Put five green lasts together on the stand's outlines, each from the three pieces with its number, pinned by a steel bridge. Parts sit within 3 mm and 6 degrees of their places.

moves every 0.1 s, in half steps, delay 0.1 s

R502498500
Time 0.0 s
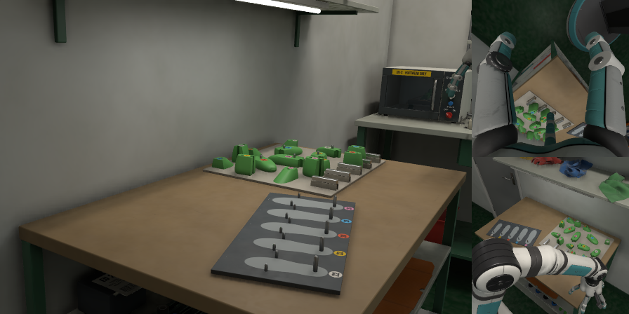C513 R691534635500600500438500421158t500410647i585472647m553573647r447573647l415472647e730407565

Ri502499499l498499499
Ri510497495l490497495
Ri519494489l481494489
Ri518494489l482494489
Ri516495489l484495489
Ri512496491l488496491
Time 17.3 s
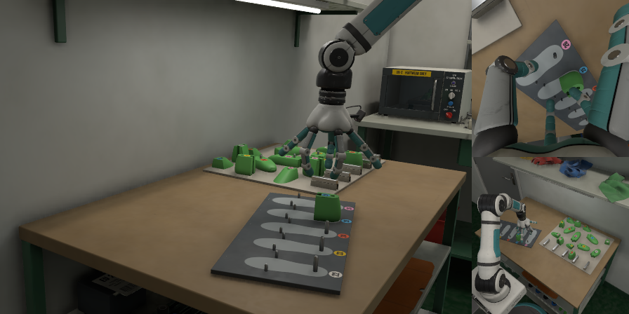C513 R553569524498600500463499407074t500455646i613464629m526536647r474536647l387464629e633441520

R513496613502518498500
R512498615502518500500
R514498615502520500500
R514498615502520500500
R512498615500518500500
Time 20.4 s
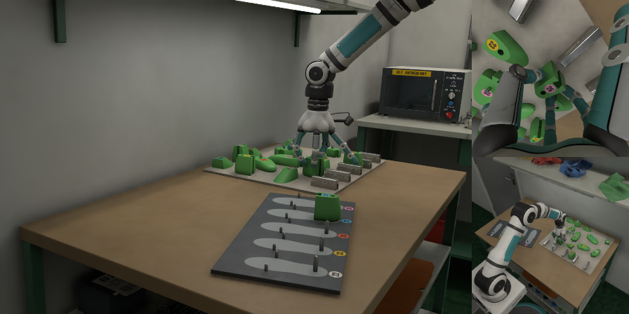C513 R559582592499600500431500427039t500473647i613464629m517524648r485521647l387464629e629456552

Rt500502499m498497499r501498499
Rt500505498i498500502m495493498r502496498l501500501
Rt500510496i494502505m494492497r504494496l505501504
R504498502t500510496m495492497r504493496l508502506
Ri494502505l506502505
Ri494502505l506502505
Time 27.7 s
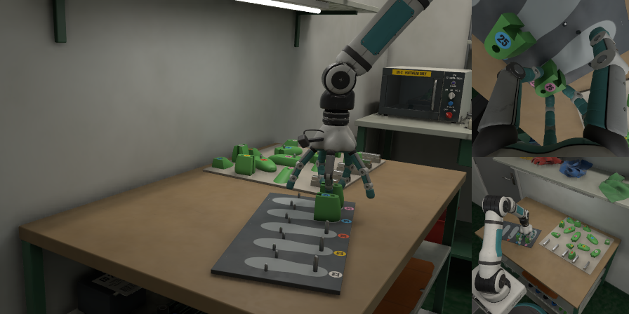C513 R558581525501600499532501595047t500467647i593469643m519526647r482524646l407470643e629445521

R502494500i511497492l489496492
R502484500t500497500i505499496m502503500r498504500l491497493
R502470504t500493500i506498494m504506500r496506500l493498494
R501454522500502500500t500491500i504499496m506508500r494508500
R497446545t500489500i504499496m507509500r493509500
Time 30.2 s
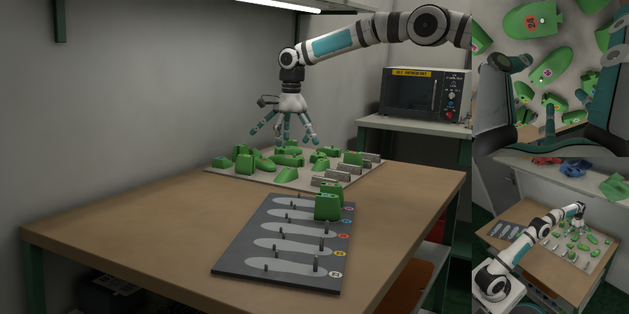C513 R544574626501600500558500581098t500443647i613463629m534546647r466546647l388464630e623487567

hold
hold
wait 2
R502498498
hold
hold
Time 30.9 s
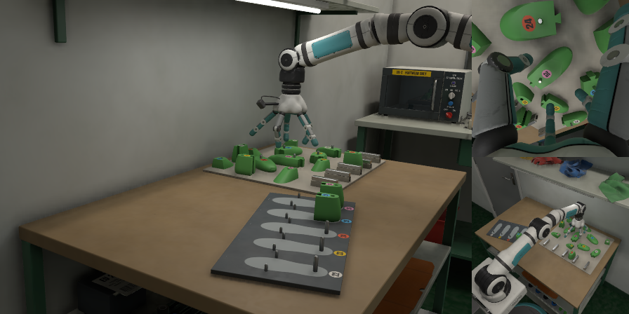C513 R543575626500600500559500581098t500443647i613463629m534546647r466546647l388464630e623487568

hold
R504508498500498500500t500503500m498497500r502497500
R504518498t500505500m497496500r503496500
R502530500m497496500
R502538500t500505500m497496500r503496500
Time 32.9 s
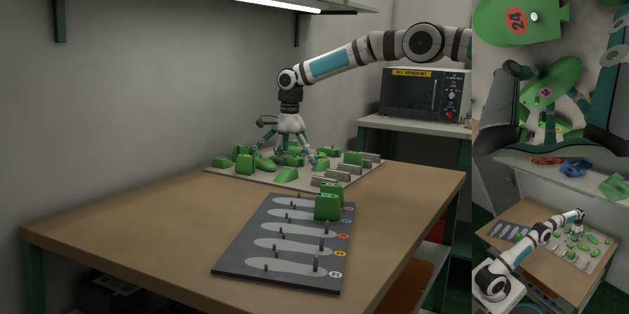C513 R543590626500600500558500581058t500465647i612463630m521529647r477533647l388464630e622496568

Ri494502505r507488496l506502505
Ri494502505m494488496l506502505
Ri494502505l506502505
Ri494502504l506502504
Ri494502504l506502504
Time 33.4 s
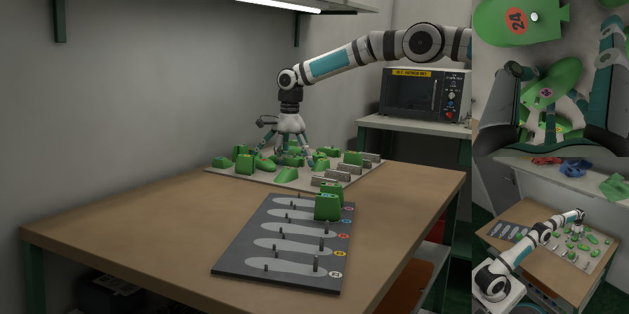C513 R543590626500600500558500581057t500466647i603467638m520529646r477533646l398467638e622496568

R504494500i494502504l506502504
R504482500i493502504l507502504
R502466500
R502438500
R503420492i497501502l503501501
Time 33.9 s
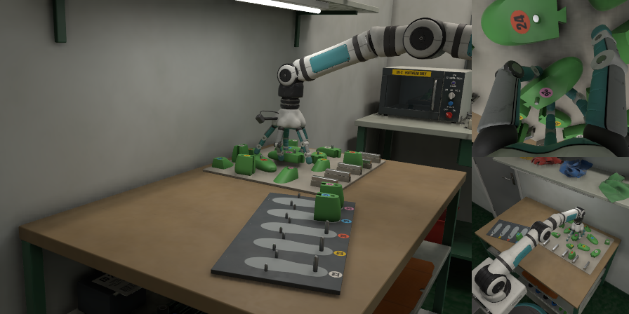C513 R543585626500600500558500581057t500466647i594469643m520529647r478533646l407470643e622494568

R501422458500498500500
R501440419500496500500i497501501m495488495r505488496l503501501
R500460397500492500500i499500500
R499478387500490498500
R496490384500492498500i499501500m496488496
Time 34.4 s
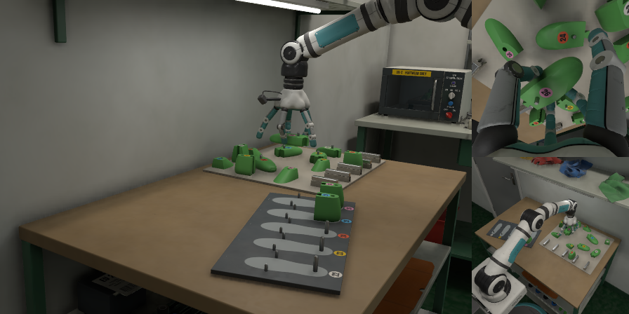C513 R543569608500600500555500584056t500466647i590470645m520529646r477532646l410471645e624471560

R496494384498492500500
R498494383498490500500
R499492385498490500500
R499494385498490498500
R499494385498490498500
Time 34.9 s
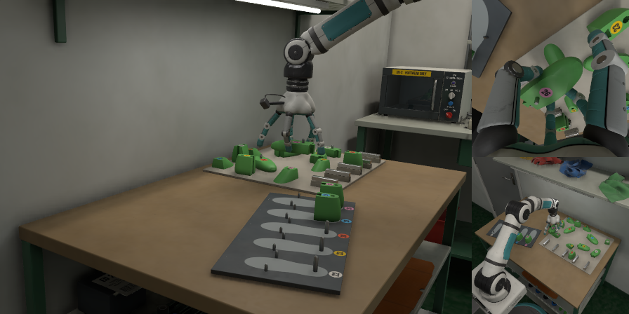C513 R542568575500600500547500588056t500466647i589471645m520529646r477532646l411471645e625456544

R498494383500490500500
R497496386500490500500
R497500388498492500500
R498504394498492500500
R500510411498494500500
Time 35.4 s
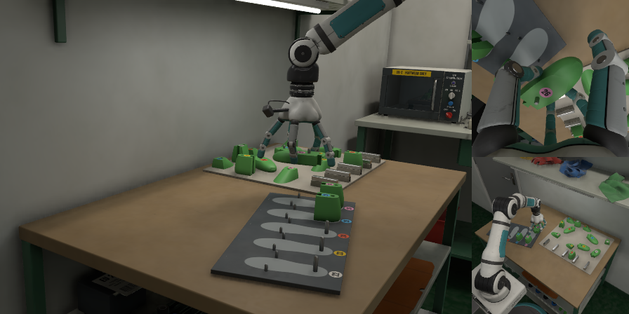C513 R540568543501600500539500592056t500466647i589471645m520529646r477532646l411471645e625450529

R502516431498496500500
R501520458
R502518480m497487496
R501510494
hold
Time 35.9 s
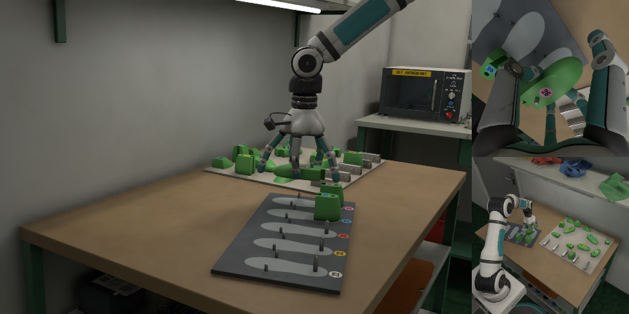C513 R540573529501600499537500593056t500466647i589471645m521529646r478532646l411471645e623451522

hold
R504496502t500515495r504487497
hold
hold
hold
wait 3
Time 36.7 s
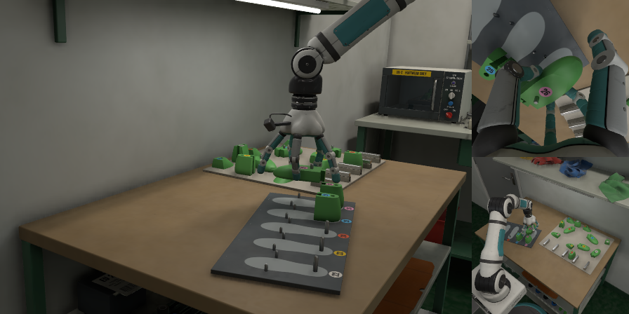C513 R540573529501600499537500593056t500465647i589471645m521528646r478531647l411471645e623452522

hold
R502496502
hold
R504498502
R504498502
hold
Rt500516494r503488496
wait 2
R502500502498498498500
R504504504498498496500
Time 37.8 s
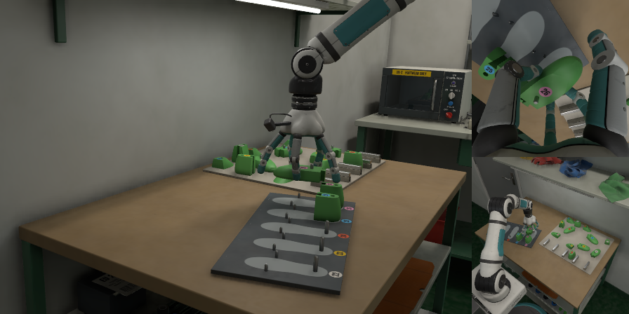C513 R540573530501600499537500593056t500465647i589471645m521528646r477531647l411471645e623452523

R504506504
R502506502
R502508500
R502506500
R504504500
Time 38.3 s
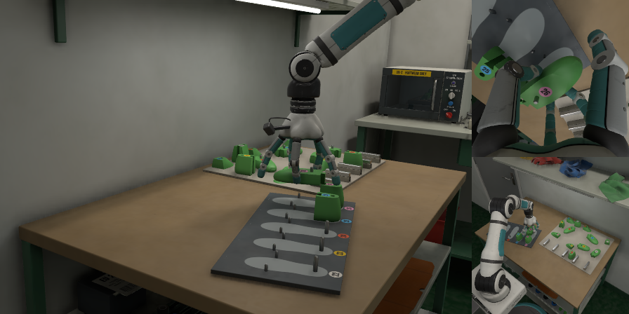C513 R540576530503600498536501593056t500465647i589471645m521528646r477531646l411471645e622454523

hold
Rm498488496
hold
hold
R502502502
R502508502498500502500
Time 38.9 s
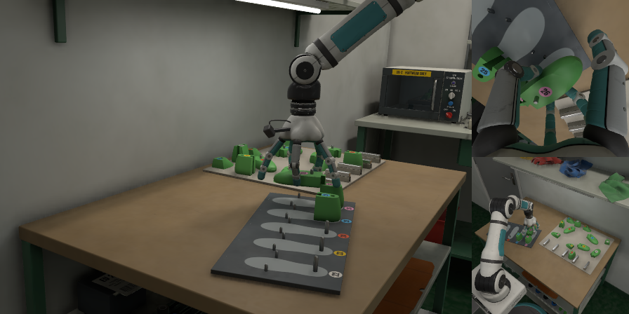C513 R541577530503600498536501593056t500465647i589471645m521528646r477531646l411471645e621454523

R504518502
R504524500
R504530500
R504532500
R504530500
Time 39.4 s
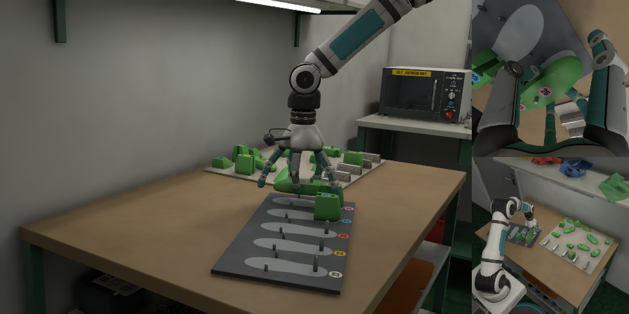C513 R541583530502600498536502593056t500465647i589471645m521528646r477531646l411471645e619457524

R504524500
R504514500
R502504502
hold
hold
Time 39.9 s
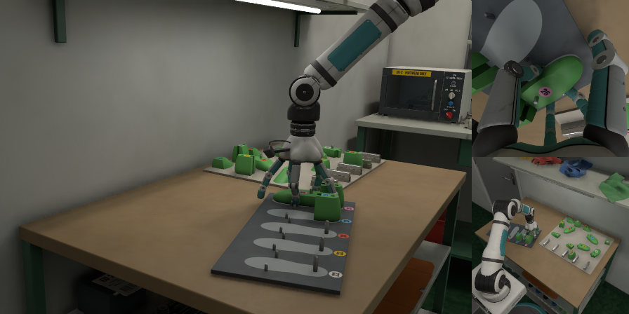C513 R541589530502600497536502593056t500465647i589471645m521528646r477531646l411471645e617460524

R502498500t500513495m498492497r502492497
R502496500t500504498m500497499r501497499
Rt500499500m501500500r499500500
hold
Rt500499500m501501500r499501500
hold
Rt500497500i502499499m502502500r498502500l498500499
Rt500492499i509497495m504505500r496505500l491497495
Ri513496493m504506500r496506500l484495491
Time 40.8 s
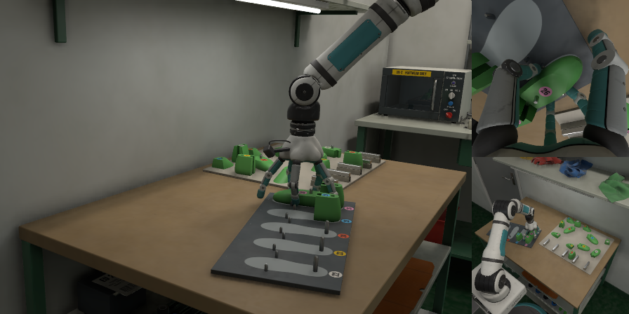C513 R541589530502600498536502593063t500461648i590471644m523530646r476534647l410471644e617460524

Rt500496499i513496492r497504500l484495490
R504496502t500501500i514495490m500501500r501499500l487496490
R504482502i511496491r502497500l492497493
R502466500t500502500i507497494l494498495
R502438502i504498496r501498500
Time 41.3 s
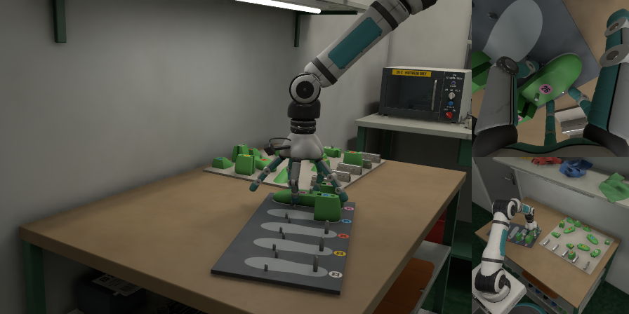C513 R541587530502600498536502593071t500457647i609465632m525535646r474536647l390464631e618459524

R507418505500496500500
R522426532500478500500i502500499
R539450560500456500500
R544472569500442500500
R542484566500436500500
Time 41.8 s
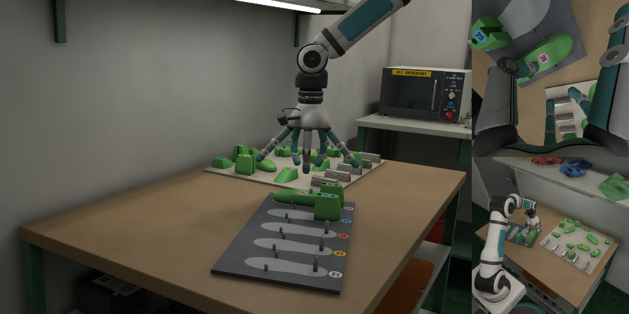C513 R546570539502600498513502599070t500457647i613463629m525534646r475535647l387464629e626448526

R541492562498434502500
R541494562498432502500
R542498564500432500500
R540498564500434502500
R541498562500434502500
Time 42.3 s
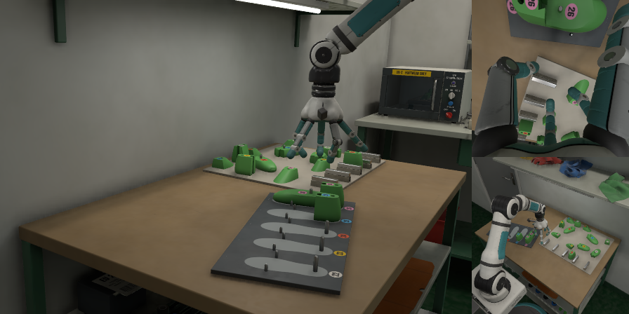C513 R557569556501600498451503587070t500457647i613464629m525534646r475535647l387464629e632443534

R541496562502432502500
R541496562502432502500
R541498562500432500500
R541498562500432500500
R540498564500432500500
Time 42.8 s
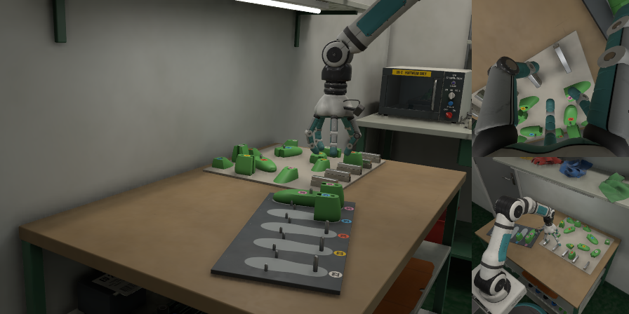C513 R569569575501600499406501533070t500457647i613464629m525534646r475535647l387464629e639441542

R542498564500432502500
R541498562502432502500
R541498562502434500500
R541498562500434500500
R541500562500432500500
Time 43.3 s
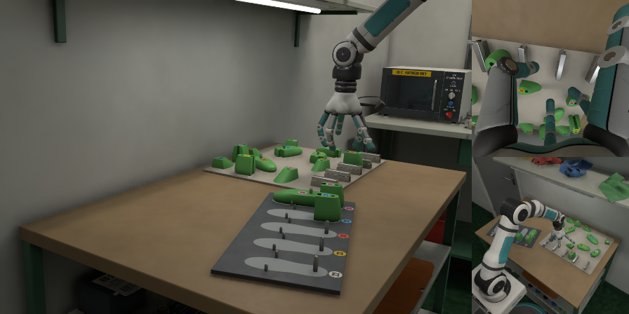C513 R578569591501600499403500476070t500457647i613464629m525534646r475535647l387464629e643440548

R541500562502432502500
R539502562502434502500
R539506560502436500500
R537512556500446500500
R534518548500460500500
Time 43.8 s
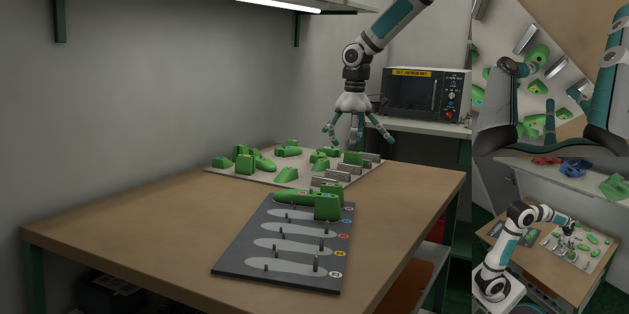C513 R589570608500600500436500423070t500457647i613464629m525534646r475535647l387464629e647441556

R524520533502476500500
R514520518502490500500
R507512507
hold
hold
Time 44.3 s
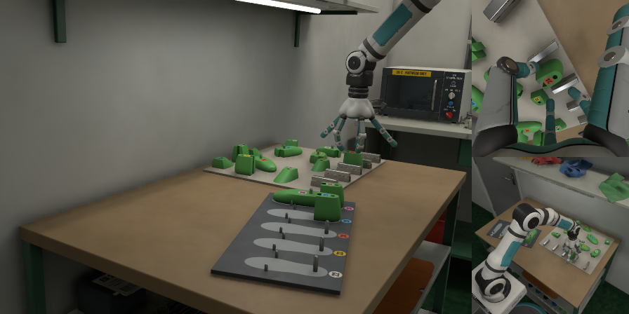C513 R593575615500600500449500414070t500457647i613464629m525534646r475535647l387464629e647445561

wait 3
R500500500
hold
hold
R502498498
hold
hold
R502504500t500503500m498498500r502498500
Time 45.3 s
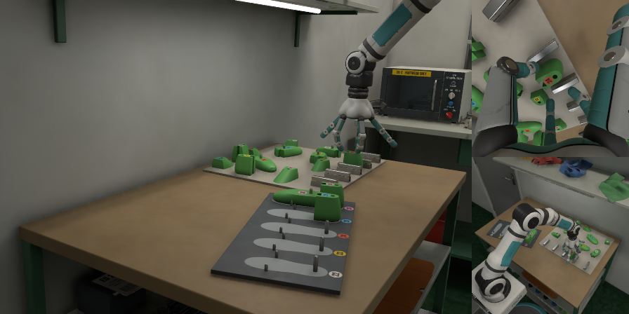C513 R593575615500600500449500414070t500457647i613464629m525534646r475535647l387464629e647445561

R502514500t500505500m497496500r503496500
R502522500t500505500r503496500
R502524500t500505500m497496500r503496500
R502522500t500505500m497496500r503496500
R502516500t500505500r503496500
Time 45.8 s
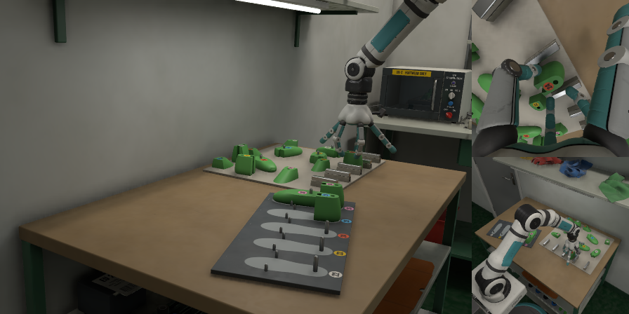C513 R592580615500600500449500414058t500464647i613464629m522530646r478530647l387464629e646447563

R502508500t500505500m497496500r503496500
Rt500505500m497496500r503496500
Rt500505500r503496500
Rt500505500m497496500r503496500
Rt500505500m497496500r503496500
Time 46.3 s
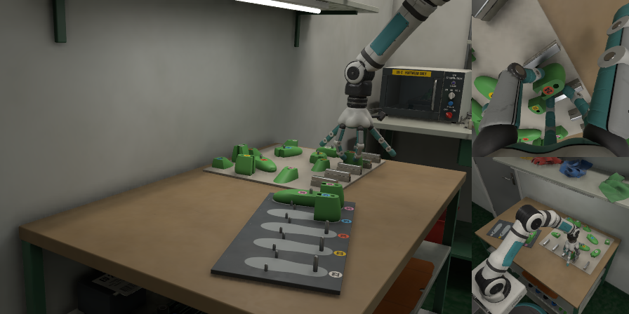C513 R593582615500600500449500414042t500472647i613464629m517524646r483524647l387464629e645448564

Rt500505500m497496500r503496500
Rt500500499m497496500r503496500
Rt500499499m497496500r500500499
Rm497496500r500500499
Rm497496500
